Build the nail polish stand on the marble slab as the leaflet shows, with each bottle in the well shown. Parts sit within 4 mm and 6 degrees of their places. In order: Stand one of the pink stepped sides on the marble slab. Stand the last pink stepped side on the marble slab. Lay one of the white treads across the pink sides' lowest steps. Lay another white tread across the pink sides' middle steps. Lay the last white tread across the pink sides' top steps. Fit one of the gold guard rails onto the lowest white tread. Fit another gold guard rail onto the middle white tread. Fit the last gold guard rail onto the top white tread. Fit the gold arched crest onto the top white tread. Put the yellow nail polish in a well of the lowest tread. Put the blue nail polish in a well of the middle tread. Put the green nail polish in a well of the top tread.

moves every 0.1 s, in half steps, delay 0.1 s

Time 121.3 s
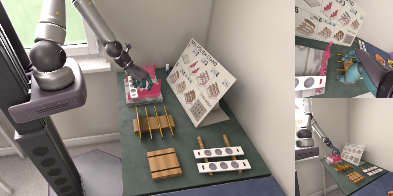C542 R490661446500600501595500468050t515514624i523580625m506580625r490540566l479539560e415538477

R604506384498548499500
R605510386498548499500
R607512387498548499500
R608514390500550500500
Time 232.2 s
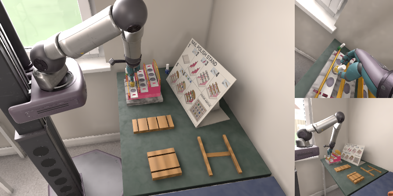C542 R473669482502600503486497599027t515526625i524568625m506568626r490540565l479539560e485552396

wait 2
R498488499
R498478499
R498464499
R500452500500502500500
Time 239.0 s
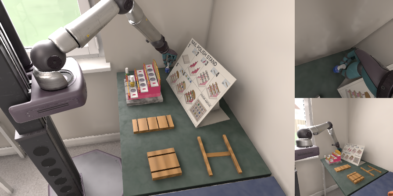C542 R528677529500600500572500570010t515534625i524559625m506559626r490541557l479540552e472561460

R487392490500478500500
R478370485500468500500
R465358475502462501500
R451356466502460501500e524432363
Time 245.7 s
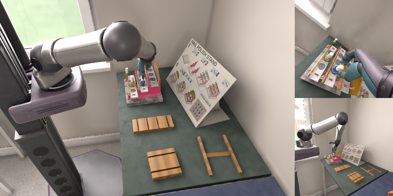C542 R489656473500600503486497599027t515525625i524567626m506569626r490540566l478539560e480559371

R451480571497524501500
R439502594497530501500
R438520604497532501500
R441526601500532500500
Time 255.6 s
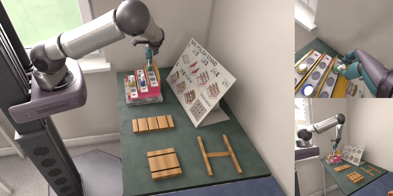C542 R499653497500600503485497599014t515531625i524561626m506560626r490543557l478541551e487555396

Rt500495500i499507500m500507500r500498506l500499503
Ri499504500l501498506
Rr500500503
Ri500499500r500500502l501499504
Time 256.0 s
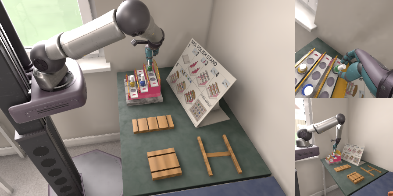C542 R499653497500600503485497599028t515525625i524568626m506568626r490541563l479539557e487556396

Rr500500502
hold
Rr500499501l500500501
Rr500499501
Rr500499501
R499498497
R499490497
R499478497
R498464499
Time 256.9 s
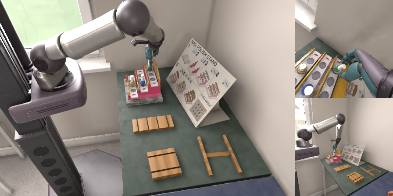C542 R500653497500600503485497599028t515525625i524567626m506568626r490540566l479539560e487555396

R498450499t500496500i500505500m500505500
R498432499t500484500i500517500m500516500
R499418497
R499414497
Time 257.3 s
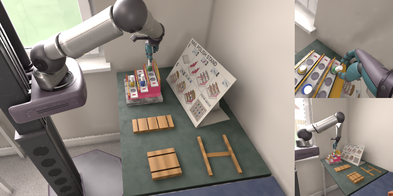C542 R499646497500600503485497599040t514520625i524574626m506575626r490540566l479539560e485552395

R497422497
R498444499
R498466499
hold
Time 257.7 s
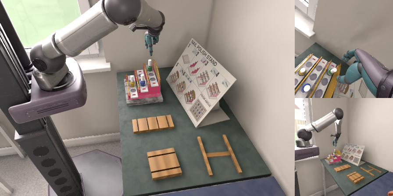C542 R499633497501600503485497599060t514509625i524584626m506584626r490540566l479539560e480545393

R499492497
hold
hold
hold
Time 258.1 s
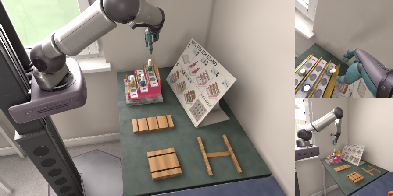C542 R500632497500600503485497599060t514509625i524584626m506584626r490540566l479539560e480544393

hold
hold
hold
hold
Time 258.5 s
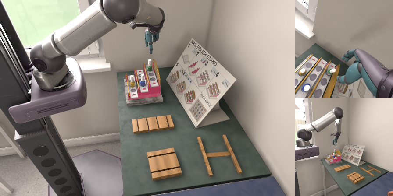C542 R499632497500600503485497599060t514509625i524584626m506584626r490540566l479539560e480544393

hold
hold
hold
hold
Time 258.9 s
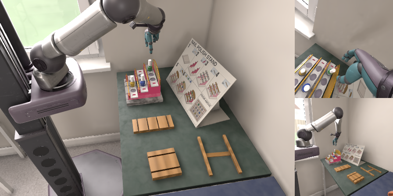C542 R499632497500600503485497599060t514509625i524584626m506584626r490540566l479539560e480544393

done
